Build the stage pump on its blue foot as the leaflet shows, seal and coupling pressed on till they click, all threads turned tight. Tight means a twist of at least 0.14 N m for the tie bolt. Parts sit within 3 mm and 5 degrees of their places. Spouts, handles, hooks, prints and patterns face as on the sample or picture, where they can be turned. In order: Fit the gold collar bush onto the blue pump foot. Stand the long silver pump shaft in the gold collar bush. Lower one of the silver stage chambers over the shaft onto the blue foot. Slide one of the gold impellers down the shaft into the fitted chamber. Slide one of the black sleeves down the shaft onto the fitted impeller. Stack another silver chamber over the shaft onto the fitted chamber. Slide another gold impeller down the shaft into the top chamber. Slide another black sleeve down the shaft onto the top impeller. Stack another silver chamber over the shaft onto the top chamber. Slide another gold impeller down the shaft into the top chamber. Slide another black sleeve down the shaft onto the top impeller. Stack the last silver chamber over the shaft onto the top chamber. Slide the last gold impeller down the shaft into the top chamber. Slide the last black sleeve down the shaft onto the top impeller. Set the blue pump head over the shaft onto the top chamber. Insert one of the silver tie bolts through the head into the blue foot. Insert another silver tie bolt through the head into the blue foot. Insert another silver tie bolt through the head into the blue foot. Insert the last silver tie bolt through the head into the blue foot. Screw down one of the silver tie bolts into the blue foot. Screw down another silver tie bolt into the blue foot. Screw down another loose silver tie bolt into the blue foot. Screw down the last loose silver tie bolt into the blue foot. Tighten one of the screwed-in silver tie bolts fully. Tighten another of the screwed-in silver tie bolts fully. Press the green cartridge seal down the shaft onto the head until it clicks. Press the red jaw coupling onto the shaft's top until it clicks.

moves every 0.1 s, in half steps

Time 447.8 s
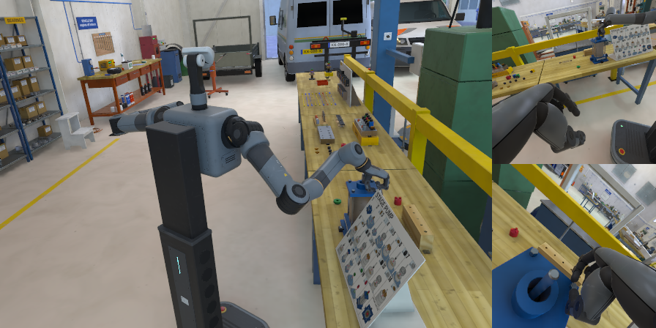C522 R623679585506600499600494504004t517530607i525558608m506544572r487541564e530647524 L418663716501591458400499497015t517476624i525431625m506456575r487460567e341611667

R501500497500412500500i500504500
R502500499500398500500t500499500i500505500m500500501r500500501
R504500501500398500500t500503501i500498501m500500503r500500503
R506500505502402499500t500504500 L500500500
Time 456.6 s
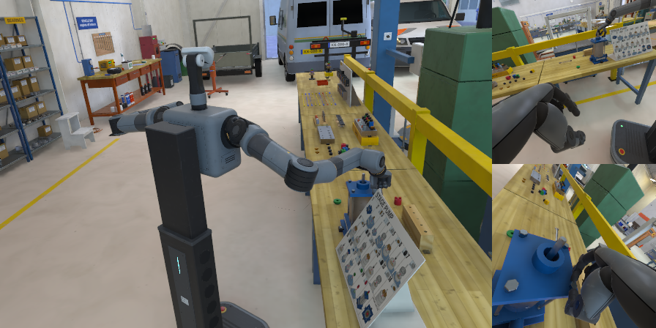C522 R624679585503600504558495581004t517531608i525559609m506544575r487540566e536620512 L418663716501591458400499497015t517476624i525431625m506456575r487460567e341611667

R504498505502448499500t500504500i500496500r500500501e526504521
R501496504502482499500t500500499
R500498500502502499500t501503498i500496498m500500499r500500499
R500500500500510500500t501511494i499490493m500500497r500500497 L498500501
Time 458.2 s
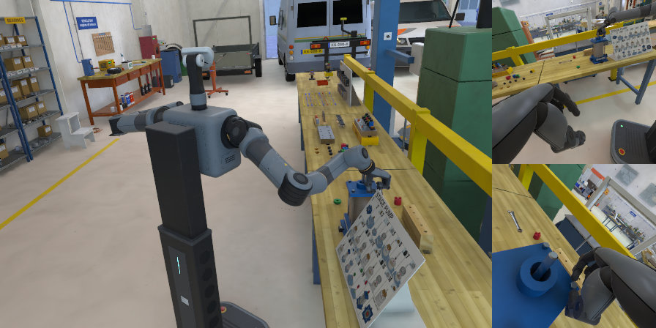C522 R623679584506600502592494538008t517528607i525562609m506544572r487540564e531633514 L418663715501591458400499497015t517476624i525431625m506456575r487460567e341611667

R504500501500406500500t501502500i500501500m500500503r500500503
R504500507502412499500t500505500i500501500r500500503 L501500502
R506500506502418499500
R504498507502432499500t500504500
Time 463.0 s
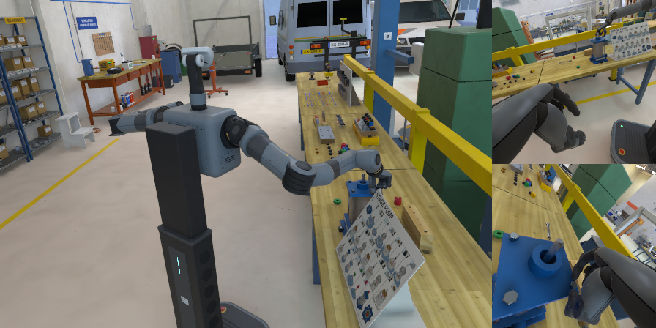C522 R623679585504600503569495572006t517530607i525562609m506544575r487540566e534622511 L418662715501591458400500497015t517476624i525431625m506456575r487460567e341611667

R506500506502422499500
R504498505504448499500i500495500
R501496504502482499500t500496500i500497500
R500498500500502500500t500501498i500497498m500500499r500500499
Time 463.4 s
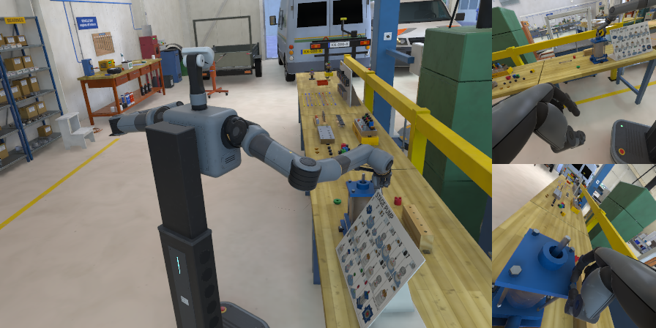C522 R624679586503600506545493589004t518530608i525557609m506544575r487540566e539620514 L418662715501591458400499497015t517476624i525431625m506456575r487460567e341611667

R500500500500508500500m500500498
R499502498500532500500t500505498i500497498r500500498e482510489
R499502496501562502500t500504499i500497499m500500498r500500498e467522483
R497500497500580500500t501505499i500496499m500500498r500500498
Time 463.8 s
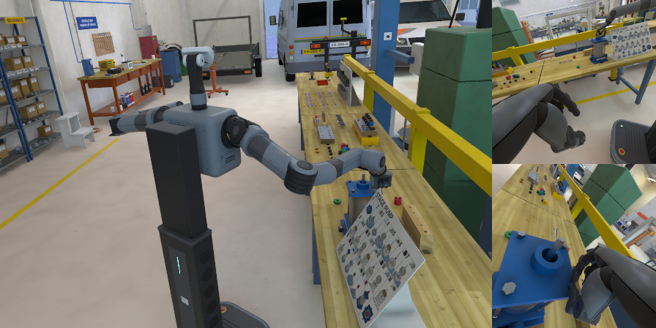C522 R624679585504600504570494571002t517532607i525557608m506544572r487540564e535622512 L418663716501591458400499497015t517476624i525431625m506456575r487460567e341611667

R497500497500588500500t501506499i500495498m500500498e471554503
R497500499500592500500t501504499i500496499m500500499
R497502497499596498500t500500499i500499499m500500501
R497500497499586498500t500498499i500501499r500500501
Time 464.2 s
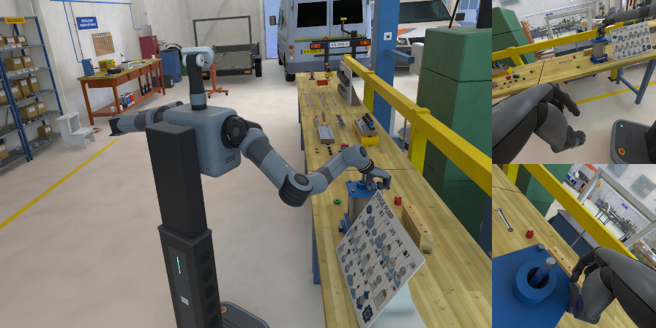C522 R623679584506600500599494512001t517533607i525557609m506544572r487540564e532635516 L418663716501591458400499497015t517476624i525431625m506456575r487460567e341611667

R496498499499554498500i500502499
R496498499500508500500t500497500i500502499
R497500499500452500500t500496500i500503500
R501500497500412500500t500497501i500505501m500500501
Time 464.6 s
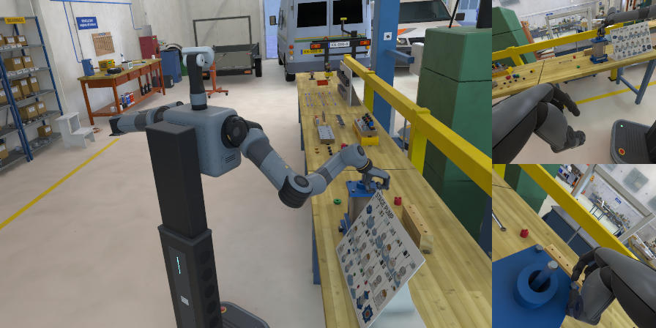C522 R623679585506600501598494520006t517529606i525560608m506544572r487540564e532637517 L418663716501591458400499497015t517476624i525431625m506456575r487460567e341611667

R503498497500402500500r500500501
R504498501500406500500t500501501i500499501m500500502r500500502
R506500506502412499500t500504501i499496501m500500502
R507500508502418499500
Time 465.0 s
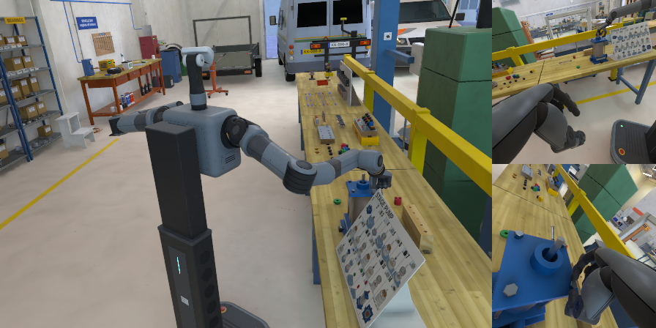C522 R624679585504600504564494577005t517530607i525560609m506544574r487540566e535622511 L418663716501591458400499497015t517476624i525431625m506456575r487460567e341611667

R504498507502432499500t500504500i500501500
Rt500503500
R501498502502494499500t501503498i500495497m500500499
R500498500500506500500t501504497i500492497m500500498r500500498
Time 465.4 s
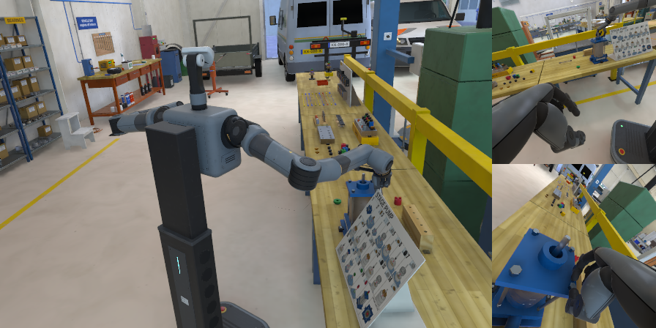C522 R624679585503600506546493589002t517532608i525558608m506544574r487540566e539620514 L418662715501591458400499497015t517476624i525431625m506456575r487460567e341611667

R500500500500518500500t500502498i499494498m500500497
R500500500498544501500t500502499r500500498
R499502496498566501500t501504499i500496499m500500498r500500498e478500482
R497502497500578500500t501505499
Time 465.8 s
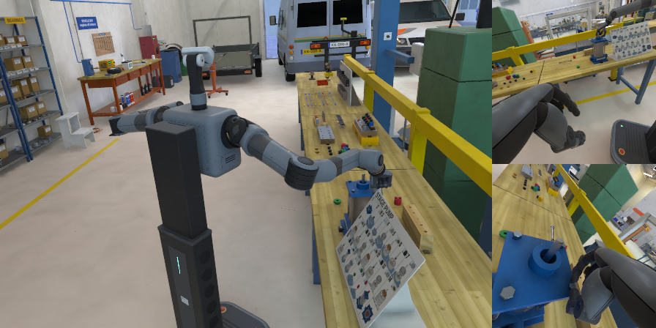C522 R624679585504600503574495567002t516532607i525557608m506544572r487540564e536619511 L418663716501591458400499497015t517476624i525431625m506456575r487460567e341611667

R495502497502584499500t502506498i500495498m500500499
R496502499502588499500t501503499i500497499
R497502497500594500500t500499500i500499499m500500501r500500501
R497500497499582498500t500497500i500501499m500500501
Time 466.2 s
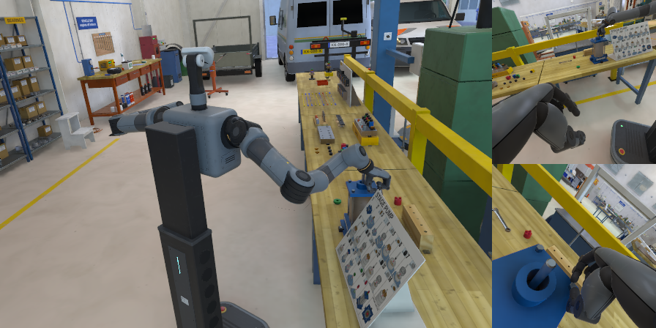C522 R623679584506600501599494508001t517533607i525557609m506544571r487540563e533631515 L418663716501591458400499497015t517476624i525431625m506456575r487460567e341611667

R497500497499546498500t500496500i500502499
R496500499500496500500t500496500i500503500
R497500499498442501500t500496500i501503500
R501498497498408501500i500505501m500500501r500500501e491434459
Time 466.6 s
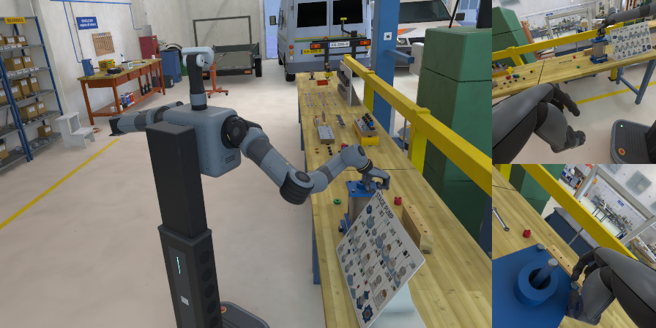C522 R623679584506600501597494524007t517528607i525560608m506544572r487540564e533632515 L418663716501591458400499497015t517476624i525431625m506456575r487460567e341611667

R504498499500404500500t500499501m500500502r500500502
R504500501502410499500t501502501i500498501m500500503r500500503
R506500506502418499500t501504501i500495500r500500502e530438503
R506500506500424500500t501505500e533470517
